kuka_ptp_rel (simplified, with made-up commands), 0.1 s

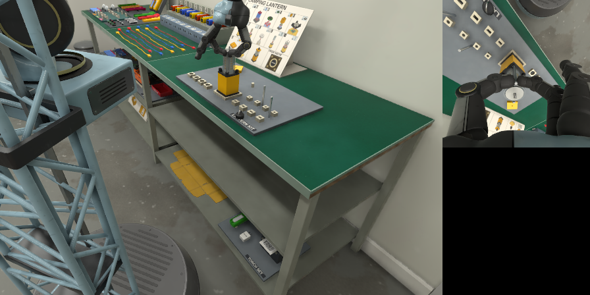R joints 42 28 21 119 -8 37 -116, 567 -208 973, 0 8 -100, -17 98 8, 1, tips 0 -14 157, 30 94 176, 0 10 159, -30 95 176. Torso joints 536. Camera -335 -523 1288, 75 27 -60, 36 -93 2

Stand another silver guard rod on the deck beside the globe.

PTP_REL {A1 -0.07, A2 0.21, A3 -0.08, A4 0.01, A5 -0.10, A6 -0.21, A7 0.06}
GRIP(0.0)
